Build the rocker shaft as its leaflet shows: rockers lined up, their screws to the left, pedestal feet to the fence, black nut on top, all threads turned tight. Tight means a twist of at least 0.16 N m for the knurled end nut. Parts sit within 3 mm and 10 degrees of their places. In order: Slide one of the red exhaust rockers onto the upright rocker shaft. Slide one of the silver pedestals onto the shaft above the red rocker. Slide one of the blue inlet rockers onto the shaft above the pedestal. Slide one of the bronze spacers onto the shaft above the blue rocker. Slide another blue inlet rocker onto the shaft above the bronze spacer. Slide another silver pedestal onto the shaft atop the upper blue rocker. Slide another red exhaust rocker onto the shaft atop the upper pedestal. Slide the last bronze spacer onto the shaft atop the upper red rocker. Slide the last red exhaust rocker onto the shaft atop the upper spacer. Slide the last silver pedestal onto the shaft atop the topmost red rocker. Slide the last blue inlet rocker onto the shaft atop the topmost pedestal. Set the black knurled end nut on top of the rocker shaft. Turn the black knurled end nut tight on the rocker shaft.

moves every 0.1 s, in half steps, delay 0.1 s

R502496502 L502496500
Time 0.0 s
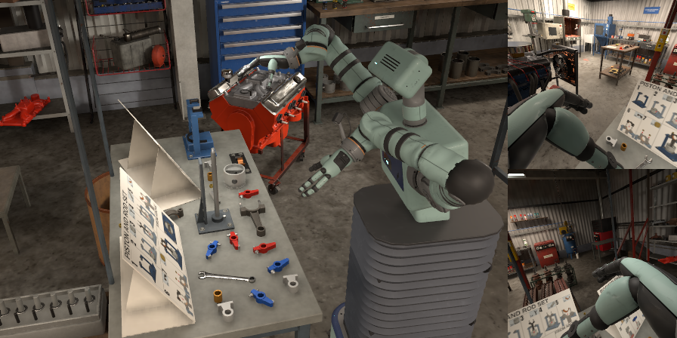C531 R496638602445554436420487559080t513490603i518589604m503590605e556635687 L527671521431567526533497594081t513510603i518411604m503410605e603641469

R504488502 L504490502e512478510
R508474502500500502500e492492498 L506474502e537438527
R510460502e490486498 L508460502500500502500e554406542
R506462502e492480496 L506460502e554400552
R500478502e492486496 L502474500e542416554
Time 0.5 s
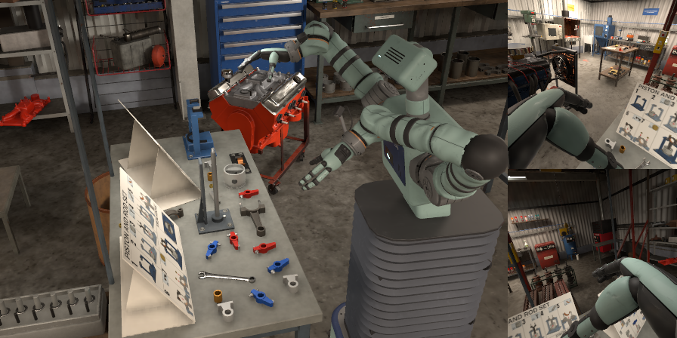C531 R497632603444553436420487559080t513490603i518589604m503590605e555632687 L527665521430566527533497594081t513510603i518411604m503410605e610629474

R494496500500500498500e490502496 L498492498e528448547
Le511480526
hold
hold
R506494500 L506496500500500500500
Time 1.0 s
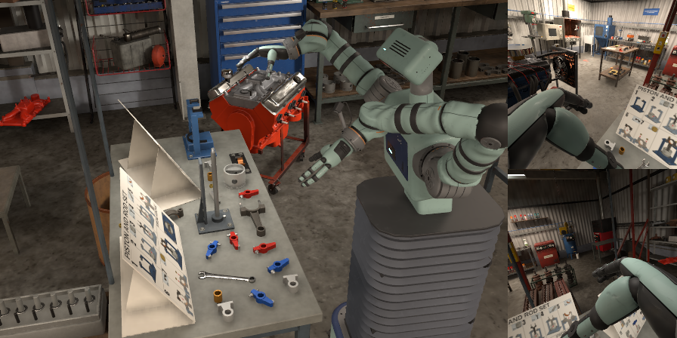C531 R495631602445554436420488559080t513490603i518589604m503590605e554631686 L526664521431567527533497594081t513510603i518411604m503410605e617617483

hold
hold
Ri501500500m501500500
Ri502500500
Rm502500500
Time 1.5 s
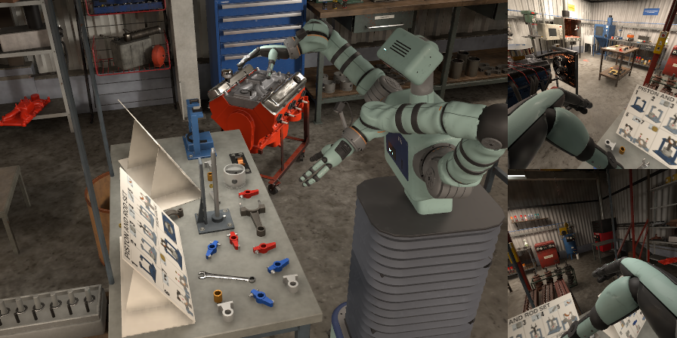C531 R496631603445554436420487559080t513490603i518589604m504590605e554631686 L527664521431567527533497594081t513510603i518411604m503410605e617617483

L502496500
hold
hold
hold
B501500501
B504503508
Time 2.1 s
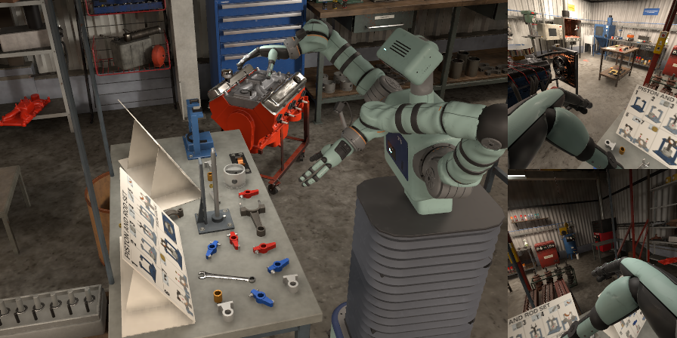C531 R496631602445554436420487559080t513490603i520589604m505590605e554631686 L527664521431567527533497594081t513510603i518411604m503410605e617617483

B509508520
B515514533
B521519545
B526523555
B530527563
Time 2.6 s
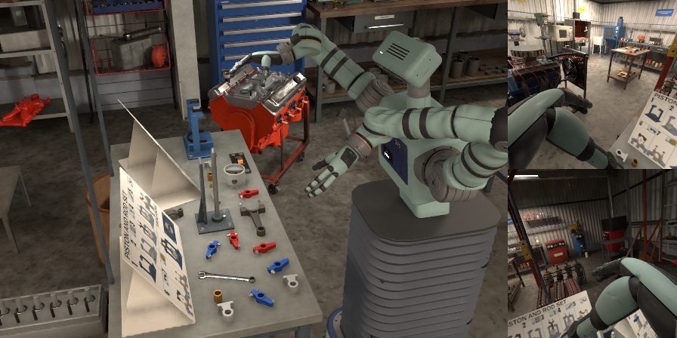C531 R490631584451553431415488551080t513490603i520589604m505590605e539631672 L528663506428567519524497597081t513510603i518411604m503410605e622617475

B532529568
B533531572
B533532573
B532530571
B530528567
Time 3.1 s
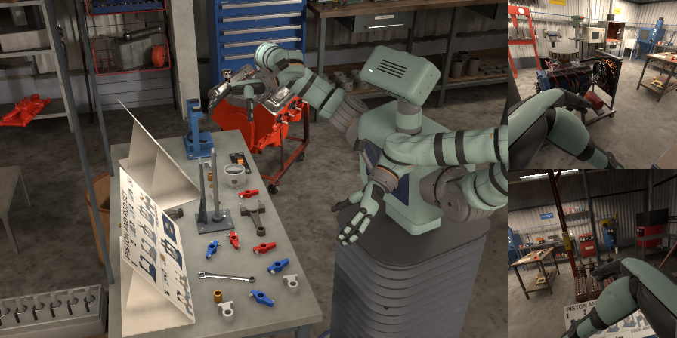C531 R481631528471554421404488526080t513490603i520589604m505590605e506631627 L539664462426567500497497600081t513510603i518411604m503410605e638617459

B528525560
B524521550
B518517539
B513511527
B507505514
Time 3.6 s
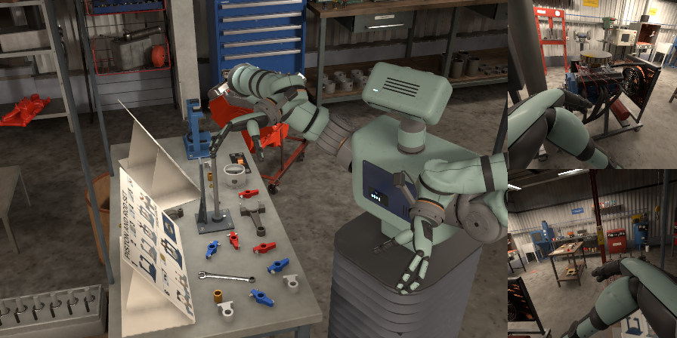C531 R485631482489554417401487505080t513490603i520589604m505590605e489631585 L556664430427567485476496597081t513510603i518411604m503410605e653617449

hold
hold
hold
hold
hold
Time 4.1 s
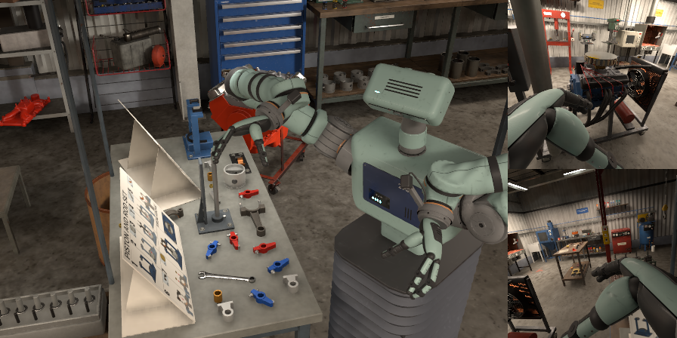C531 R487630479491553416401487503080t513490603i520589604m505590605e487631580 L559663429428567482474497596081t513510603i518411604m503410605e655617448

hold
hold
hold
R500498504
R492518500502504490500
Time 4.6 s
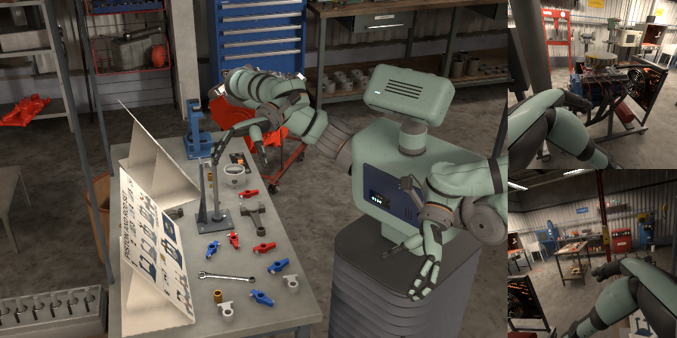C531 R487631478491554416401487503080t513490603i520589604m505590605e487631580 L559664428428567483474497596081t513510603i518411604m503410605e655617448

R474562499505516468500e494510492
R452618502510536444500e492512488
R437672519513558421500e487520482
R432714549516584407500e483528483
R440740588524612405500e481536477
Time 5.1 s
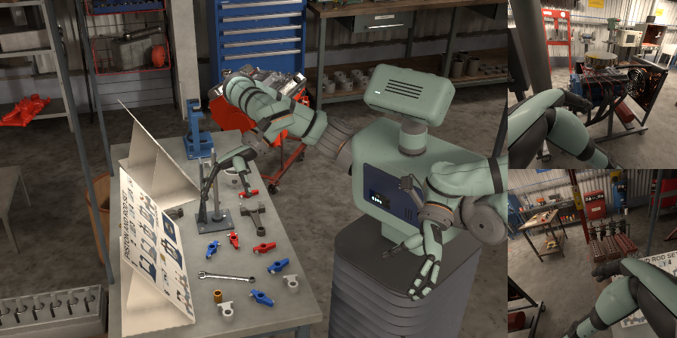C531 R476657479493562422408527530080t513490603i520589604m506590605e485634577 L559664428428567483474497596081t513510603i518411604m503410605e655617448

R459746628535636413500e479544473
R486728661547650428500e481542479
R513690682560654450500e483544477
R535646683573650467500e485542483
R547600664575634483500e487542484
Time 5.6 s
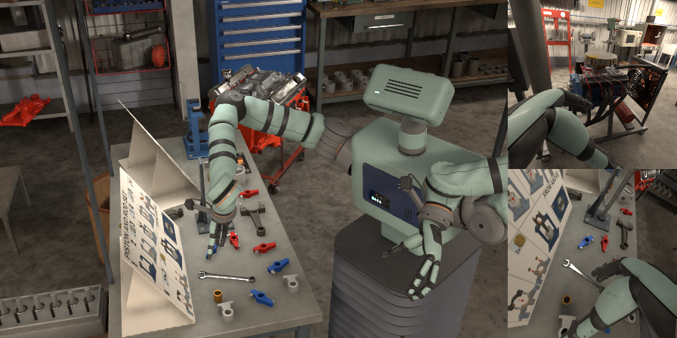C531 R468722518475594475535533588080t513490603i520589604m506590605e480646573 L558664428428567483474497596081t513510603i518411604m503410605e655617448

R548564636572610495500e489534486
R542536600562582500500e492530488
R529516563544554500500e496518488
R515504529522526499500e498510492
R506498508508508500500
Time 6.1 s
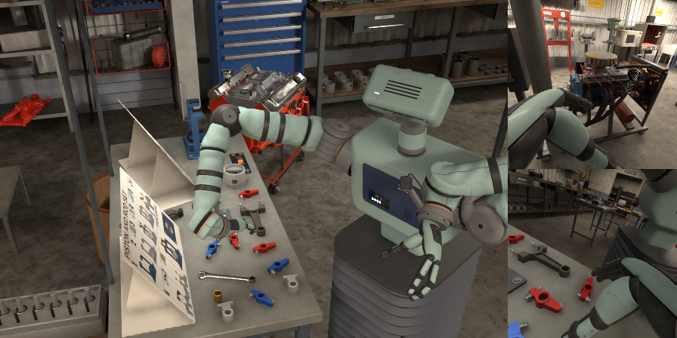C531 R479740553494587550596492526080t513490603i520589604m506590605e477654571 L558664428428567483474497596081t513510603i518411604m503410605e655617448

hold
hold
hold
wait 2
R502494502
hold
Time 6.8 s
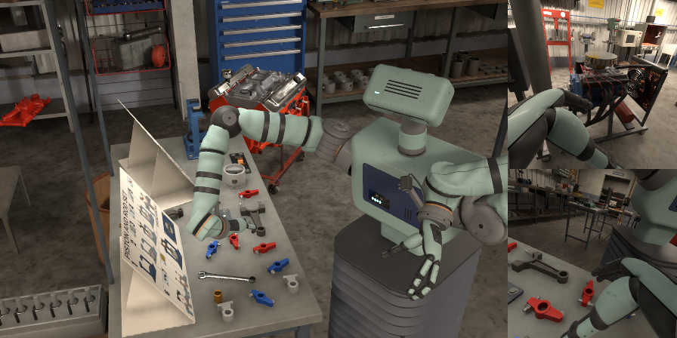C531 R480740554496585553597491522080t513490603i520589604m506590605e477655571 L558664428428567483474497596081t513510603i518411604m503410605e655617448

hold
hold
R500502510t500505501i500492501m500495500
R499510520t500510501i500487501m500489500e497514518
R497518530t500511501i500486501m500488500e495522528
R498526540t500513500i500489500m500488500e495528536
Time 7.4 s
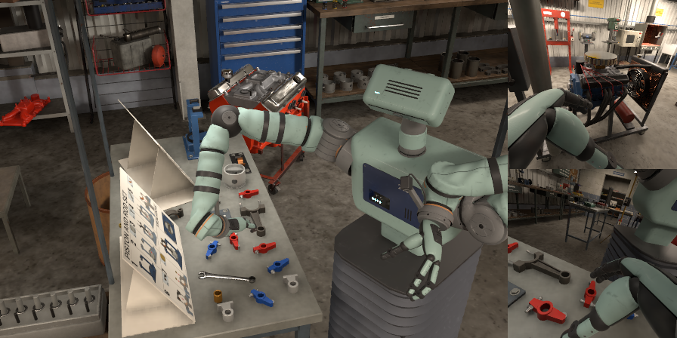C531 R479741557496585553597491522077t513494604i520582605m506585605e477656573 L558664428428567483474497596081t513510603i518411604m503410605e655617448

R498530540t500512500i500489500m500488500e495532530
R495534536498502502500t500512500i500489500m500488500
R497540528t500513500i500490500m500488500
R501542518t500505500i500495500m500495500
R502540510t500503500i500497500m500495500
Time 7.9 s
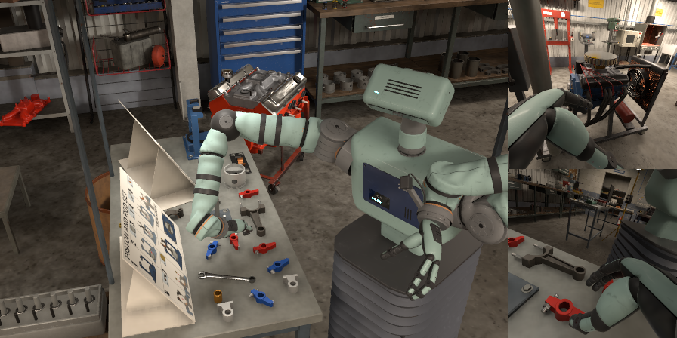C531 R478750566496585552597492521041t513512605i520565606m505567605e476663581 L558664428428567483474497596081t513510603i518411604m503410605e655617448

R500536504t500503500m500497500
R502528500t500507499i500495499m500495499
R502518500t500501500i500499500m500499500
R502508500t500506499i500497499m500496499
Rt500499500i500502500m500501500
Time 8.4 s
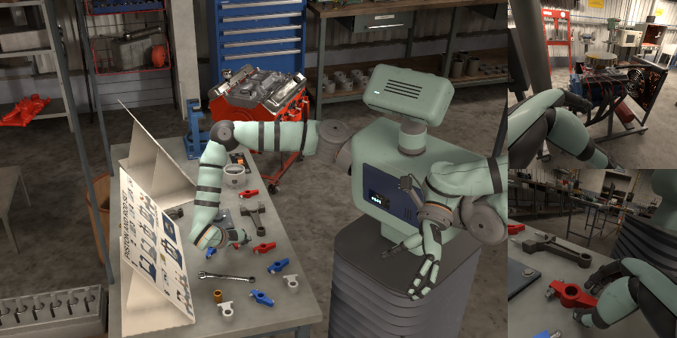C531 R478760567496585553597492521029t513519604i520559605m505560605e475670578 L558664428428567483474497596081t513510603i518411604m503410605e655617448

hold
hold
hold
R502500500
R502502500
R502502502
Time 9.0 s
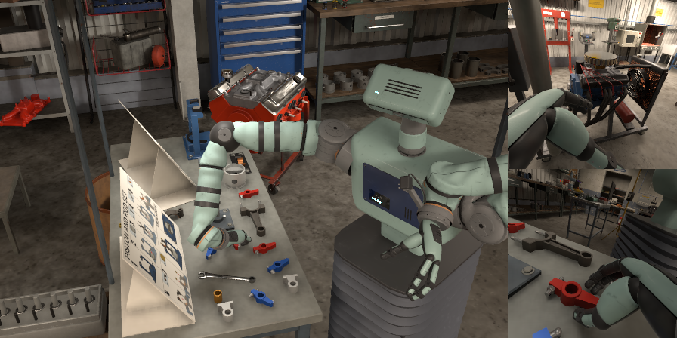C531 R478761567496585552597492521030t513518604i520561605m505561605e475670578 L558664428428567483474497596081t513510603i518411604m503410605e655617448

R502500502
R502502502
R502498502
R500496502m500500501
Rt499500501
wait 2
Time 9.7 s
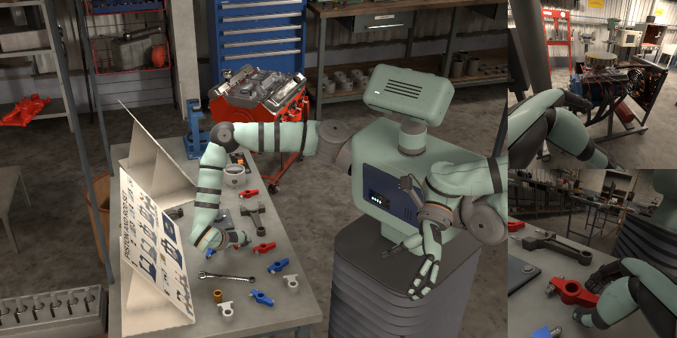C531 R478761567496585552597492521031t513518605i520561605m506561605e475671578 L558664428428567483474497596081t513510603i518411604m503410605e655617448

Rt499500500
Rt500506499i500496500m500494499
Rt500507499
Rm500494500
Rt500504500i500496500m500495500
Rt500503500i500496500m500496500
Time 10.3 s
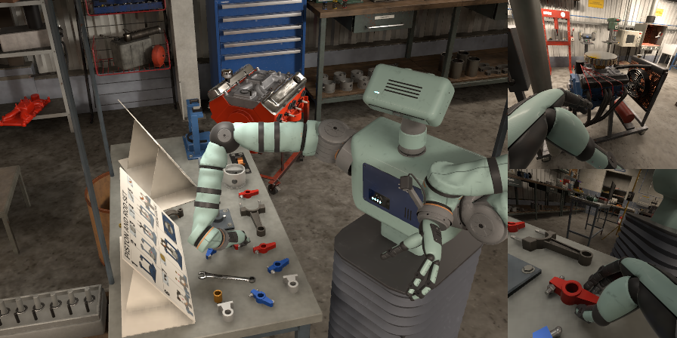C531 R478761567496585552597492521020t513524604i520557605m506556605e475671578 L558664428428567483474497596081t513510603i518411604m503410605e655617448

Ri500496500m500495500
Rt500503500i500496500m500495500
Rt499504500i500496500m500495500
Rt499500500i500496500m499494500
Rt500501500i501500500m499499500
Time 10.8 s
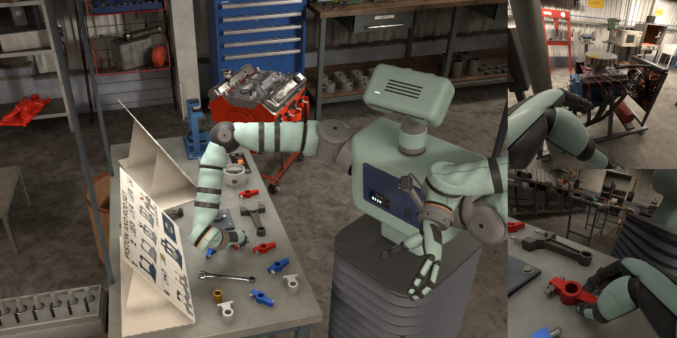C531 R478761567496585552597492521012t513526605i520552605m506550606e475670578 L559664428428567483474497596081t513510603i518411604m503410605e655617448

Rt501509498i499497499m499496498
Rt502518494i499494498m499493496
Rt502523491i498490497m499490495
Rt502520491i499490496
R502488500t502520492i498489496m499489495
R502466500
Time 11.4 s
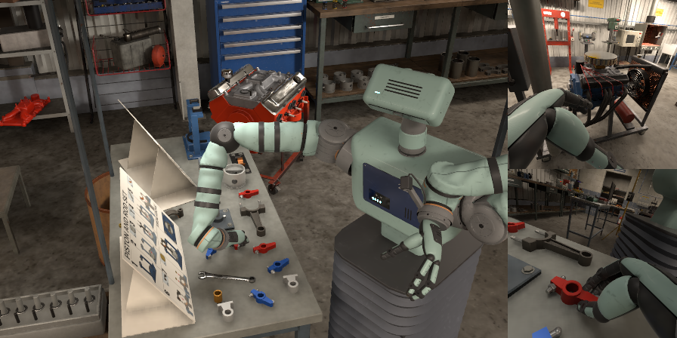C531 R478761567496585552597492521009t513529604i520552605m505550605e475670578 L558664428428567483474497596081t513510603i518411604m503410605e655617448

R500448490500506500500t501514496i499492498m500492497
R499438472500518500500t501514495
R498438460502528500500t502517494i499491497m500492496
R498442454502534500500t502519493m499491496
R496446448500534498500t502521492i498490496m499490495
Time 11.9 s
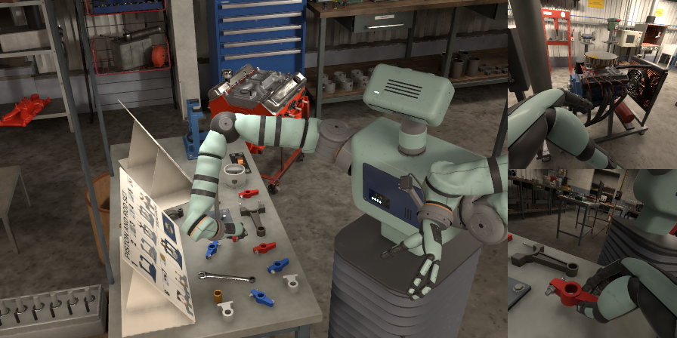C531 R477748562502585552599492509010t513528604i520551605m506549605e476663580 L559664428428567483474497596081t513510603i518411604m503410605e655617448

R496448446500534498500
R496448446500536500500
R496450446500536500500
R498452446500534500500
R498454444500534500500
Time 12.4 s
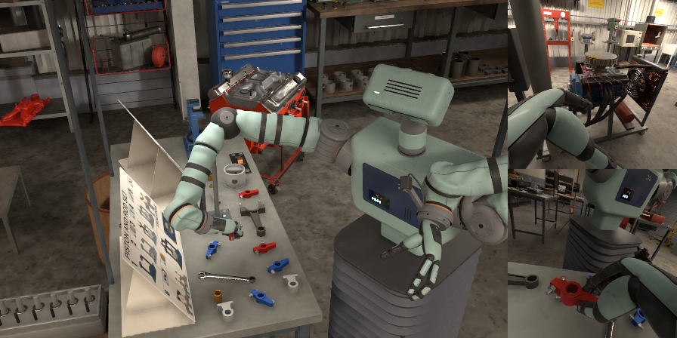C531 R476734546520585549597492475009t513528604i520551605m505549605e476660579 L558664428428567483474497596081t513510603i518411604m503410605e655617448

R498454444500534500500
R496456444500534500500
R496458442500536500500
R498460440500536500500
R498462438500534500500
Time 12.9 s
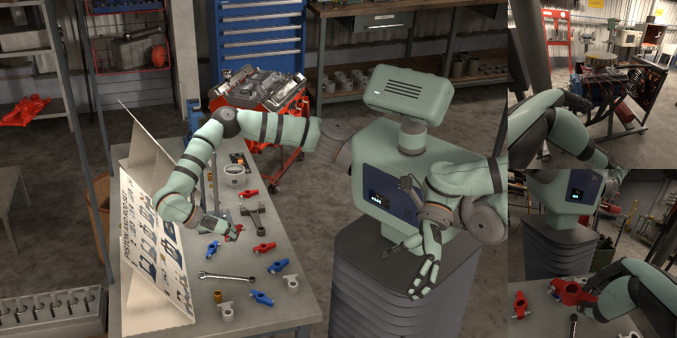C531 R475722530535585540583492445009t513528604i520551605m505549605e476658577 L558664428428567483474497596081t513510603i518411604m503410605e655617448

R498464438498534500500
R498464438498536500500e501490486
R498466438500536500500
R497468436500536500500
R498470438498536500500
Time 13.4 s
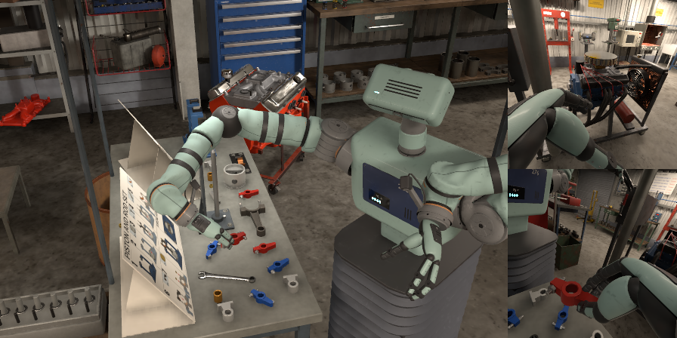C531 R474712511546585526560492421009t513528604i520551605m505549605e477656574 L558664428428567483474497596081t513510603i518411604m503410605e655617448

R498470438498534502500
R497470436498534502500
R497468436498536500500
R498466438500536500500
R498466438500536502500
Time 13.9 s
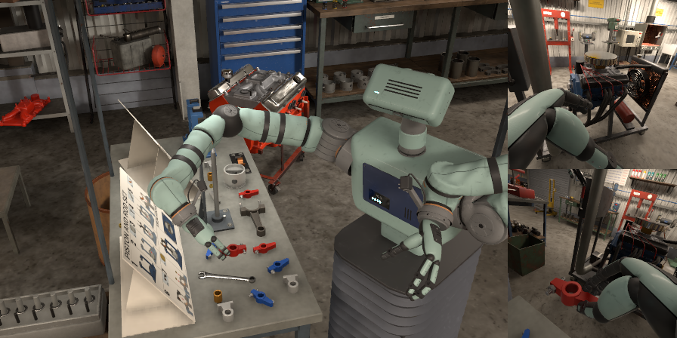C531 R473704493553585509531491405009t513528604i520551605m505549605e477654571 L558664428428567483474497596081t513510603i518411604m503410605e655617448

R499466436498536502500
R500464438498536502500
R498464440500536502500
R500464440498536502500
R500462440498536502500
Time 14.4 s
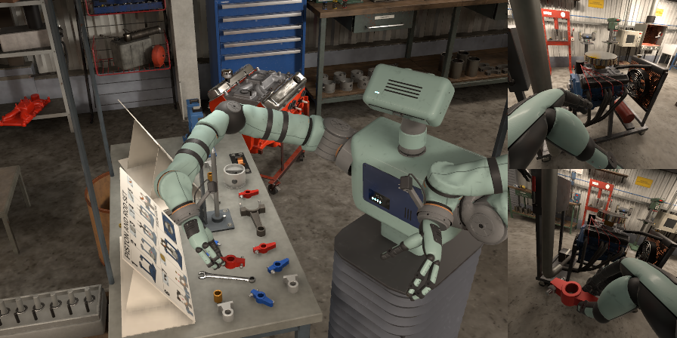C531 R472695474553585492498492400009t513528604i520551605m505549605e479648566 L558664428428567483474497596081t513510603i518411604m503410605e655617448

R500464442500534500500
R498468448500530502500
R500472458498526502500
R501478468498520502500
R501486482500512502500
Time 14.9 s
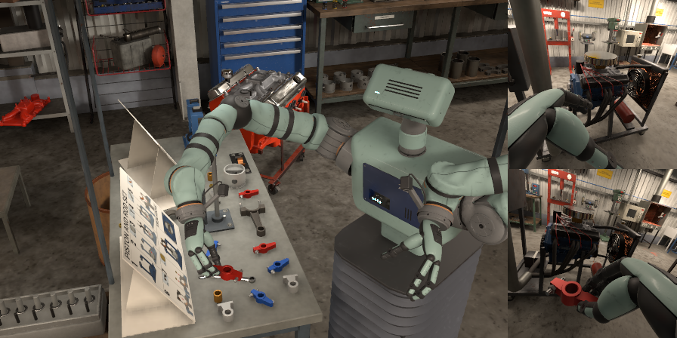C531 R471686458548585477468492405009t513528604i520551605m505549605e483641558 L559664428428567483474497596081t513510603i518411604m503410605e655617448

R502492494
hold
hold
Ri498490496m500491496
hold
hold
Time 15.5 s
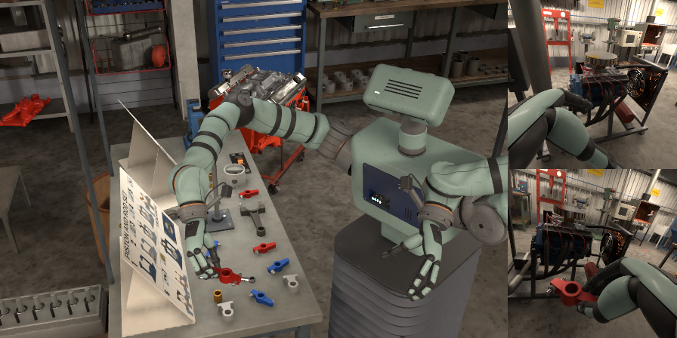C531 R471684456546585474464492407009t513528604i519551605m505549605e485639557 L558664428428567483474497596081t513510603i518411604m503410605e655617448

R502496504
hold
hold
hold
B500500498
B500500491
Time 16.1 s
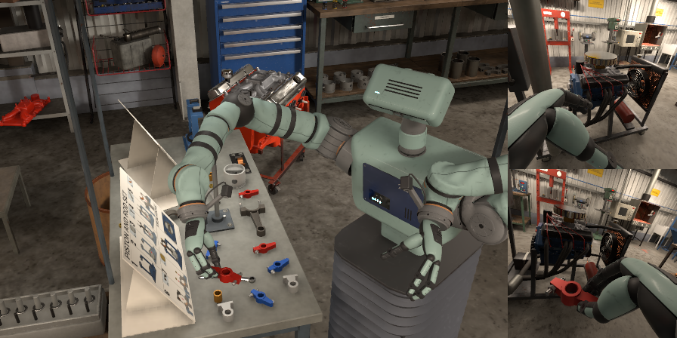C531 R471684456546585474463492407009t513528604i519551605m506549605e485639557 L558664428428567483474497596081t513510603i518411604m503410605e655617448

B500500482
B500500473
B500500464
B500500455
B500500448
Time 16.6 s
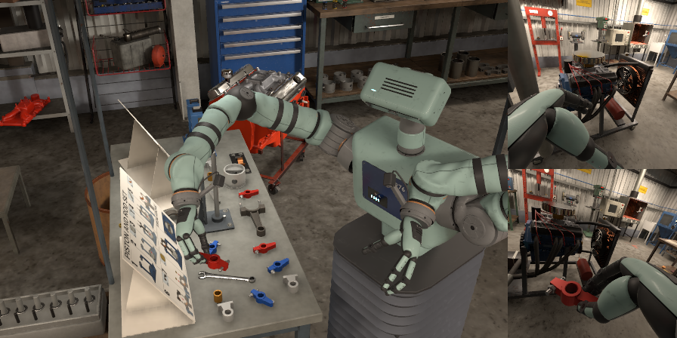C531 R463684469543585470454492411009t513528604i519551605m506549605e486639567 L547664433426567490484497599081t513510603i518411604m503410605e647617444

B500500441
B499500435
B499500430
B500500426
B500500423
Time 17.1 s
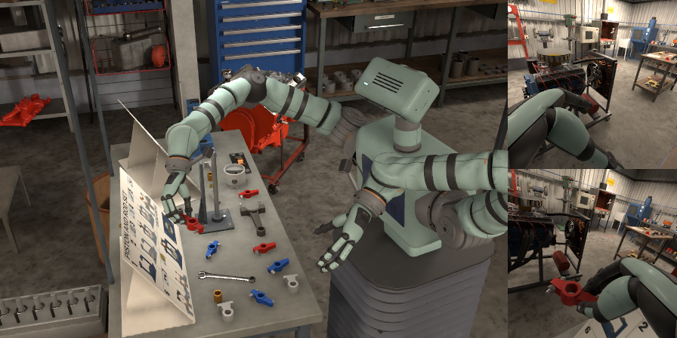C531 R450684506534585460434492425009t513528604i519551605m506549605e496639594 L522664450426567508508497600081t513510603i518411604m503410605e623617437

B500500422
B500500422
B500499423
B500499424
B499500427
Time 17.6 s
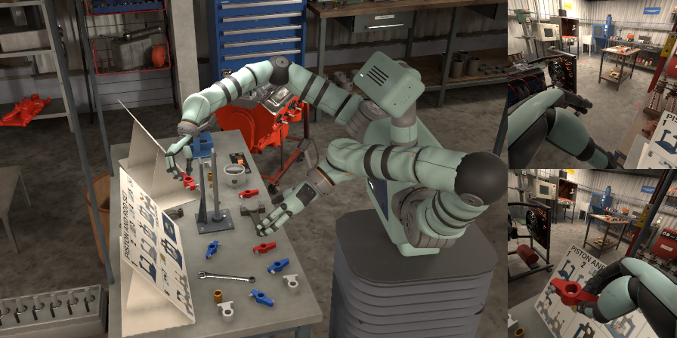C531 R446684554521585451415492449009t513528604i519551605m506549605e516639624 L499664479432567530538497593081t513510603i518411604m503410605e590617436

B499500432
B500500437
B500500443
B500500451
B500500458
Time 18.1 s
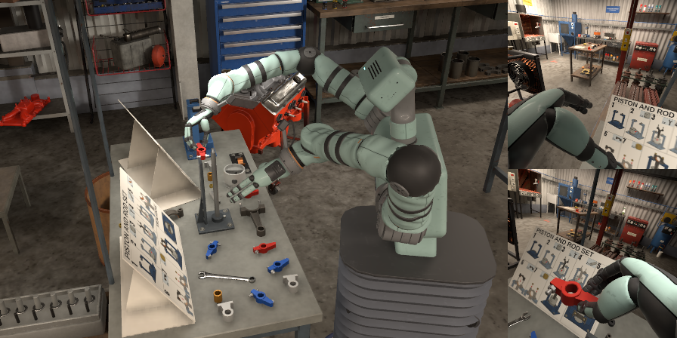C531 R454684592508585448405492471009t513528604i519550605m506549605e540639643 L487664507442567546559497580081t513510603i518411604m503410605e564617443

B500500466
B500500476
B500500485
hold
hold
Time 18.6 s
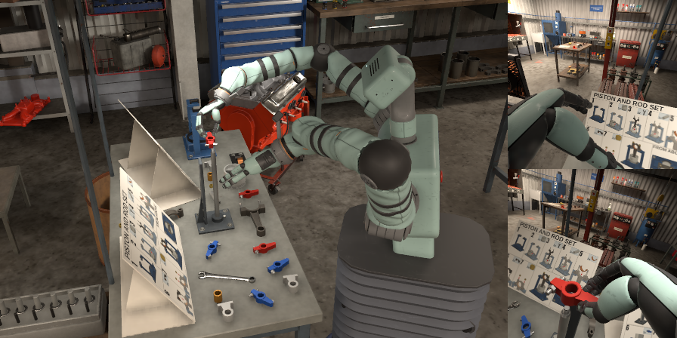C531 R460684607503585447402492481009t513528604i519550605m506549605e552639650 L484664519446567551567497574081t513510603i518411604m503410605e553617448

hold
hold
hold
hold
R504500500498496498500
R504506500498490496500
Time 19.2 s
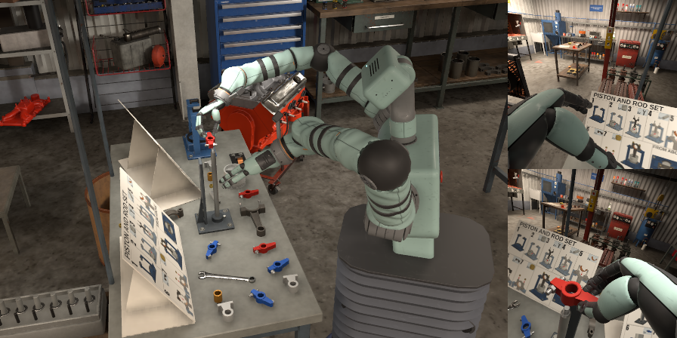C531 R460684607503585447402492481009t513528604i519550605m506549605e552639650 L484664519446567551567497574081t513510603i518411604m503410605e552617448

R504508502498490496500
R504508502498492496500
R504508500
R502506500t502522491i500490497m498491497
R504508500
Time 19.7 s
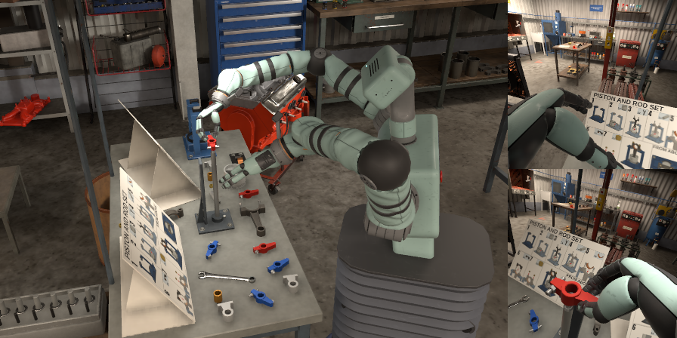C531 R460687607510584446404495474009t513528604i519550605m506549605e550643650 L484664519446567551567497574081t513510603i518411604m503410605e552617448

R504508500
R502508500
R502508500
R502506500
R504506498
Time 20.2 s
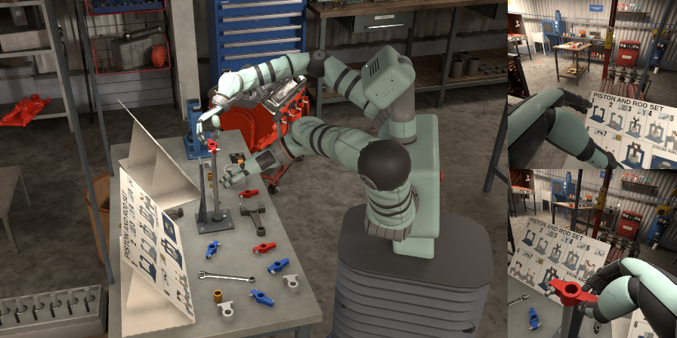C531 R460690607510584446404495474009t512528604i521551605m505550606e549644651 L484664519446567551567497574081t513510603i518411604m503410605e552617448

R504508498
R502508500
R502508500
R504508500
R504506500
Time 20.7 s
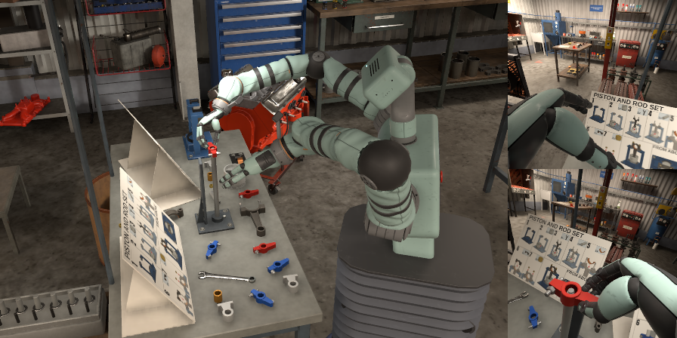C531 R460693607510584446404495474009t512528604i521551605m505550606e549646651 L484664519446567551567497574081t513510603i518411604m503410605e552617448

R502502500
hold
hold
R504516500
R504536500t504521492i497489496m500490495
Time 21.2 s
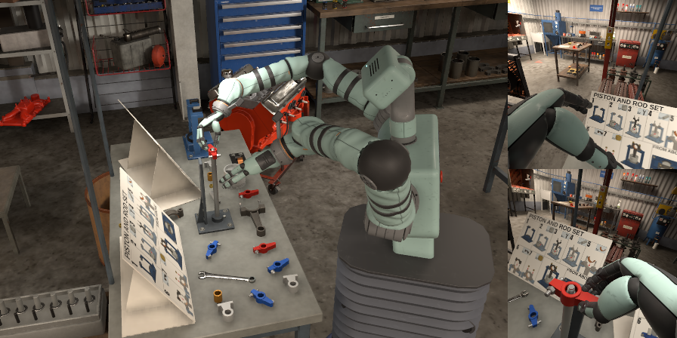C531 R460695607510584446404495474009t512528604i521551605m505550606e549646651 L484664519446567551567497574081t513510603i518411604m503410605e552617448

R502554500
R502566500
R502574500
R502576500t503518493i499491496m499492496
R502576500t502516494i499492497m499493497
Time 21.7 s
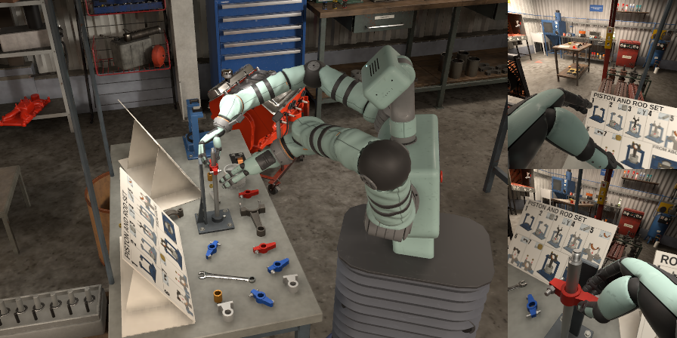C531 R460711607510584446404495474009t513528604i519551605m506549606e547655652 L484664519446567551567497574081t513510603i518411604m503410605e552617448

R504574500t503518493i499491496m499492496
R504576498t503520492i499490496m499491496
R502576500t503518493i499491497m499492496
R502576500t502516494i499492497m499493497
R502574500t502518493i498491497m499492496
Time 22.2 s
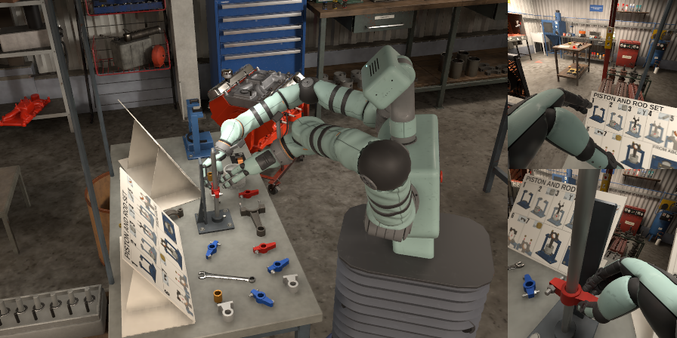C531 R460734607510584446404495474009t513528604i520551605m506549606e544670652 L484664519446567551567497574081t513510603i518411604m503410605e552617448

R504566498t503520492i498490496m499491496
R504558498t503522491
R502546500t503518494i499491497m499492497
R502532500t502515495i499493498m500494497
R502516500t501505499i500498499m500498499
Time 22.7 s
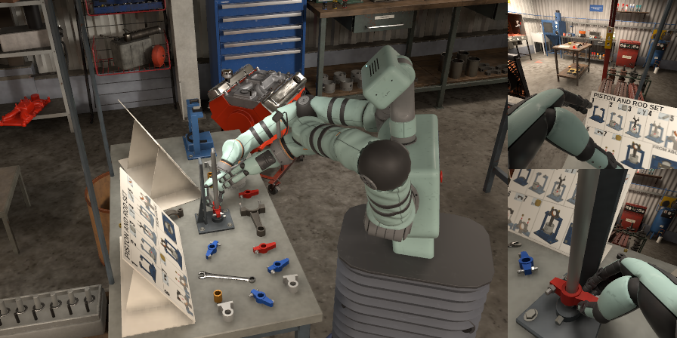C531 R461752607510584446404495474009t513528604i520551605m505549606e542684649 L484664519446567551567497574081t513510603i518411604m503410605e552617448

Rt500499500i500501500m500501500
Rt500499500m500501500
Rt500498500i500502500m500502500
Rt500498500i500502500m500502500
Rt500495500i500506500m500507500
